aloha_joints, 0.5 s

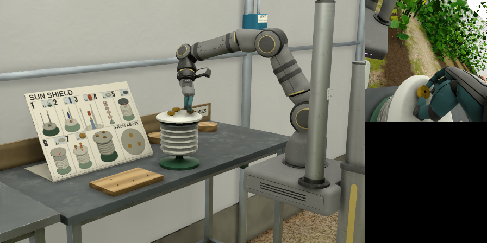R joints -24 22 -10 84 36 92 -121, 398 199 1027, 0 0 -100, -66 75 0, 13, tips 14 21 91, 14 57 92, 5 36 62. Torso joints 516. Base. Camera -687 1349 1355, 68 -70 -22, -72 -70 0
[-0.427, 0.378, -0.171, 1.474, 0.635, 1.613, -2.106, 0.16, 0.014, 0.021, 0.091, 0.014, 0.057, 0.092, 0.005, 0.036, 0.062, 0.516, 0.000, 0.000, 0.000]

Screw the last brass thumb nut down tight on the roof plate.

[-0.494, -0.045, -0.201, 1.997, 0.646, 0.861, -1.233, 0.11, 0.014, 0.024, 0.090, 0.015, 0.052, 0.090, 0.006, 0.036, 0.057, 0.516, 0.000, 0.000, 0.000]
